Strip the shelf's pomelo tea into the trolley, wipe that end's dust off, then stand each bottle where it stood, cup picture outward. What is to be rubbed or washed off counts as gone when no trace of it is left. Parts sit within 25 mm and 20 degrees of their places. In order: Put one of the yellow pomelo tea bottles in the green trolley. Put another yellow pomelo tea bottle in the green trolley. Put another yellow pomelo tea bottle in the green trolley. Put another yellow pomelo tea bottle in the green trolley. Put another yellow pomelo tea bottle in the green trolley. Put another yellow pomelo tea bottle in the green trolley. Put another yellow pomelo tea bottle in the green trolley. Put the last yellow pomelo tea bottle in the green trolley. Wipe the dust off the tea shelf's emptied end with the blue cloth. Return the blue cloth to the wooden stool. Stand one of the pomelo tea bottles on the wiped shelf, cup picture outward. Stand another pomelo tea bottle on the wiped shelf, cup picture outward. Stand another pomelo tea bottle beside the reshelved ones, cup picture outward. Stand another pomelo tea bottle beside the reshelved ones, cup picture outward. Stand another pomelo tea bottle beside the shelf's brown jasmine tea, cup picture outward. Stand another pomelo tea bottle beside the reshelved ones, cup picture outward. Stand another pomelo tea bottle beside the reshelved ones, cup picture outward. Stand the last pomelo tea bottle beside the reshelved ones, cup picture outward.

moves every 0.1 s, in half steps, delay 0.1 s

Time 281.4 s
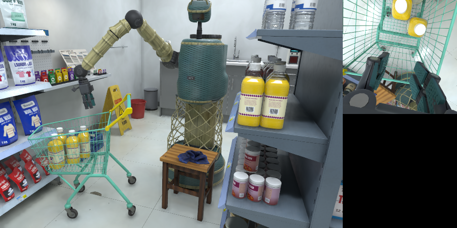C517 R360613653514599501493500600055e435473670

R443582535497492519500e450542508
R458590526498494515500e446550509
R475588515499496511500e457552502
R490576507
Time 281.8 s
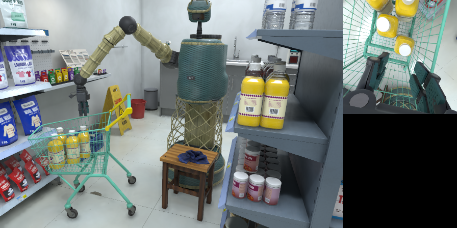C517 R348631660502600501487500599055e425484670

R497554505
R501532502
R500514500
hold
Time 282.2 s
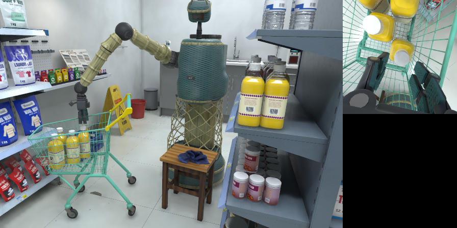C517 R347642660500600500486500599055e422490670

hold
hold
R502506499500496500500
R504518501500494500500
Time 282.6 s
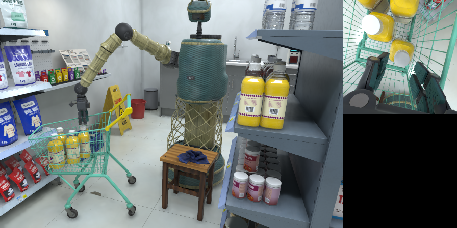C517 R347642660500600500486500599055e421490670

R505534503500490500500
R503548503500488500500
R503552503e476534505
R501550502
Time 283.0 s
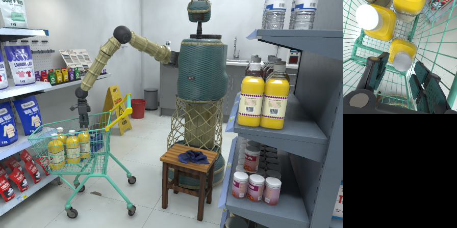C517 R348651661501600501479500598055e419495670

R500538500499500502500
R502526499
R501510502
R501502502
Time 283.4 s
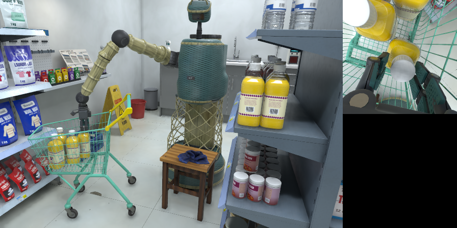C517 R348659661500600500479500598055e415501670

hold
hold
R500498500500500500460
R500498500500500500460
R502500499500500500460
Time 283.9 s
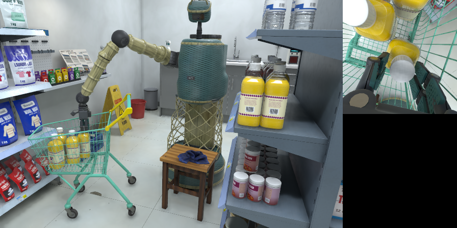C517 R348659661500600500479500598049e415501670

R502500499500500500460
R501500498
hold
hold
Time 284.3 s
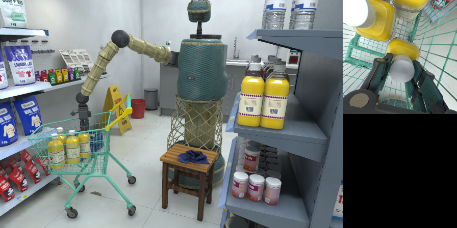C517 R348659661500600500479500598040e415501670

R502500499
R502498499
R502494499
R502484499
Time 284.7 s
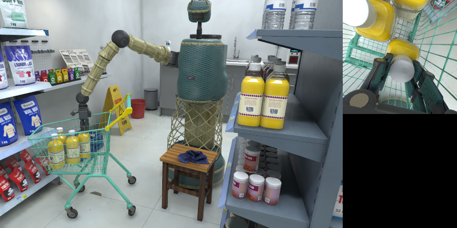C517 R348659661500600500479500598040e416501670

R500468500
R500446500
R500426500e517446510
R500408500e522434512
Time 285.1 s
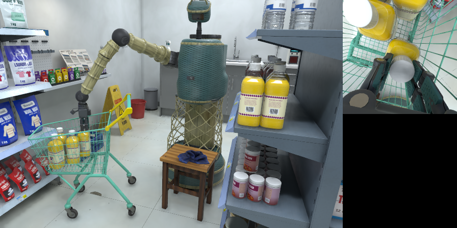C517 R348652661500600500479500598040e418494670

R500396500e530430510
R500390500e536428511
R502384499e539428512
R501382502e541430513
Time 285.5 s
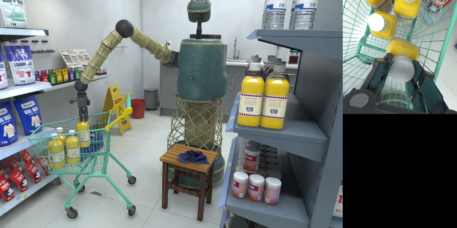C517 R348631661500600500479500598040e426479673

R500382500
R502382499e559448494
R501382498e560452493
R503382497e553450504
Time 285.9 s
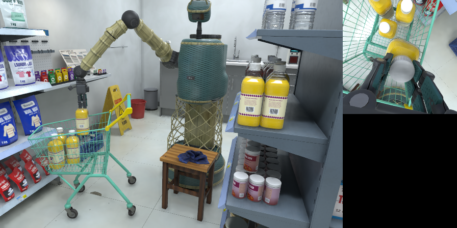C517 R348611661500600500479500598040e434469673

R508382498500500500500e549448511
R516384491499500498500e551450513
R536392480501502496500e557454509
R553404468500502494500e563458503
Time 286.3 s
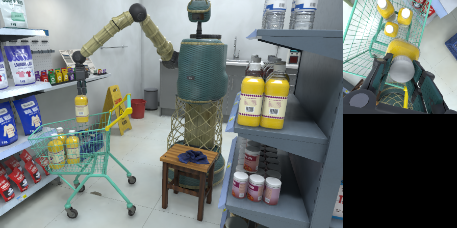C517 R349587660501600500479500598040e446459675

R570418460500502492500e566464498
R579430457501504489500e565472496
R583438456503504489500e565476494
R586440453503502489500e563478497
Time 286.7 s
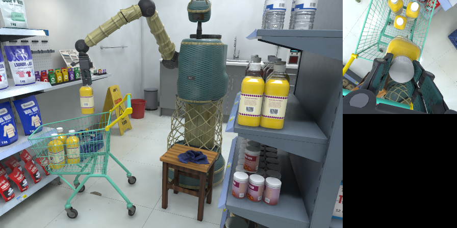C517 R363570653507600501481500598040e460451674

R586440451501502487500e562480499
R588440450501504487500e558482500
R588440450503504487500e558482500
R590442450502504485500e554484501
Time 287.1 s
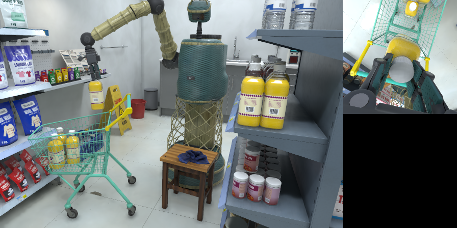C517 R381559642516599503484500599040e474447674

R590444450500506485500e542478515
R588446450500506485500e535476521
R586446451502506485500e537482514
R590446450502506485500e540486508
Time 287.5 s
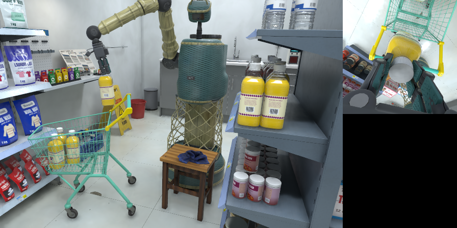C517 R403548630528596504488500599040e487442676

R590448450500506484500e536486511
R590450450500506484500e526482520
R588452452501508483500e507474531
R590452450501508481500e498472536
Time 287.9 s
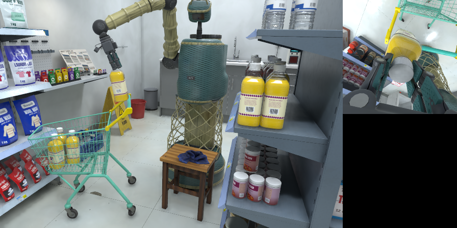C517 R420539621537593503492500600040e493439678

R594454449498508480500e505480526
R596456448498508480500e516490512
R594460451500510479500e513492509
R594464451500510477500e486484525
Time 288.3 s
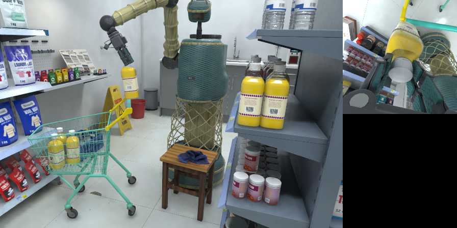C517 R442530608551586501499500600040e497435683

R594466451497510476500e484484523
R594468451497512476500e499492511
R599472452497512476500e489490513
R603476452499510475500e474488520
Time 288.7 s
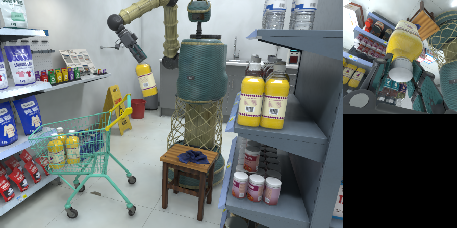C517 R463525598564577495508500600040e496432687

R600476455496508472500e480492512
R598476456496508472500e494500502
R602480455496510472500e499502498
R602482457496510470500e498504494
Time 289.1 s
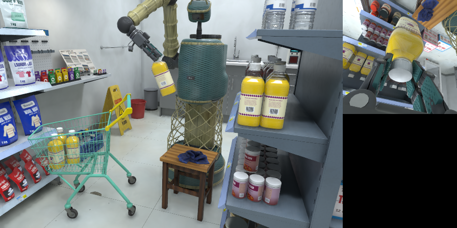C517 R485522588575565489514500599040e496432688

R599482460496508470500e498504492
R598486458494508471500e474502497
R603486459494508471500e456502500
R601486461494510471500e469508494
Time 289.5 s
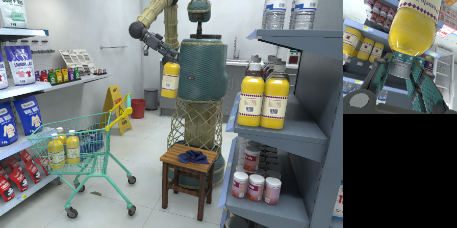C517 R507520578586548482520500598040e492433687

R603486461492508471500e490512486
R607488460492508473500e500516477
R605490460494508473500e501518475
R600492464494508472500e500522471
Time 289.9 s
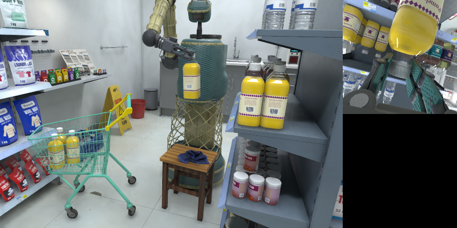C517 R527519570592532476525501597040e492435684

R598492464492508471500
R598492464492508473500
R589492469493506475500
R578494474494504479500
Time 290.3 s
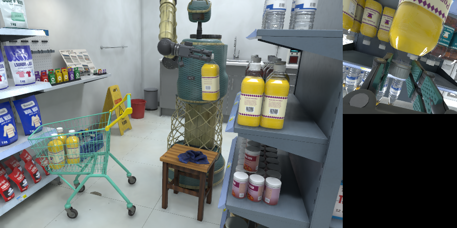C517 R548519562594513469531500595040e493440677

R563494480495502483500e481528470
R548494485496500487500e459528474
R528490490497500490500e468520482
R517490495
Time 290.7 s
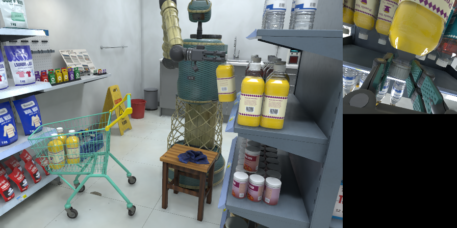C517 R563519557595501468532500595040e491446671

R510490499499500496500
hold
R498494501498500494500
hold
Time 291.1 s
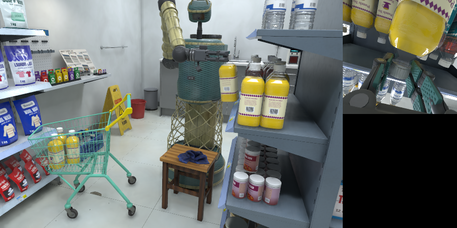C517 R565519556595500468532500595039e490447670

R501494502
hold
R498494501499502496500
R500496500
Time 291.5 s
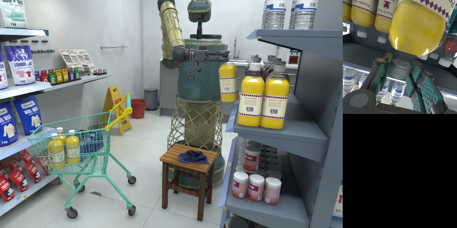C517 R565519556595499468532500595039e490447670

R504496501500498500500
R512496499501496504500
R519496495500496508500
R530498489501496512500e529500498
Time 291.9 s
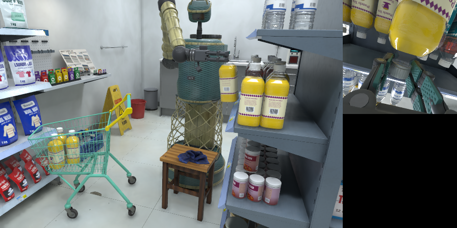C517 R567519556595502469531500595039e493447670

R542500486502494516500e521506492
R559498479501494512500e499518482
R574498475500498506500e490530472
R586496472500500500500e486538464
